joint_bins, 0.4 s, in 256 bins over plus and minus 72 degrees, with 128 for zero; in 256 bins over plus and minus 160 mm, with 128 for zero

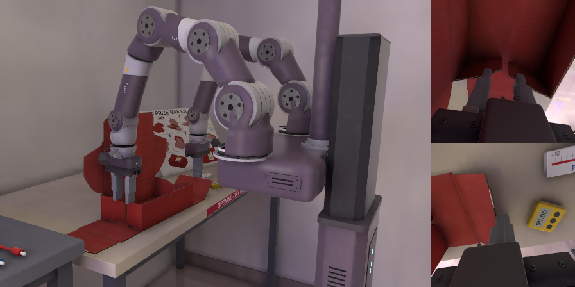R joints 6 33 37 88 1 23 -6, 439 -228 61, 0 1 -100, -1 -100 -1, 0. L joints -5 33 30 94 0 21 -86, 445 154 82, 3 0 -100, -100 1 -3, 37. Torso joints 723. Base. Camera -293 926 435, 49 -85 -18, -87 -50 2

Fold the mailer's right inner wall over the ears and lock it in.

126 124 131 127 135 131 124 0 128 131 124 130 128 127 129 105 131 128 128 128
